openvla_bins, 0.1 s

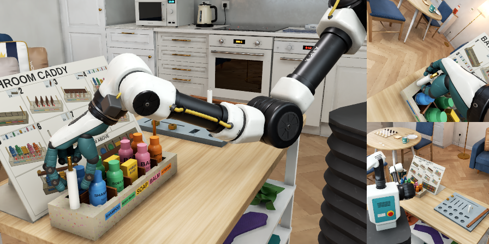R -203 112 697, -3 96 27, -100 -2 -4, 26, tips 15 26 124, 24 68 126, 6 67 125, -10 41 64, -22 39 58. Base. Camera 429, -1 -95 -32

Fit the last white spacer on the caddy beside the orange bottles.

128 124 127 128 128 128 70 128 128 128 128 128 128 128 128 128 128 128 128 128 128 128 128 128 128
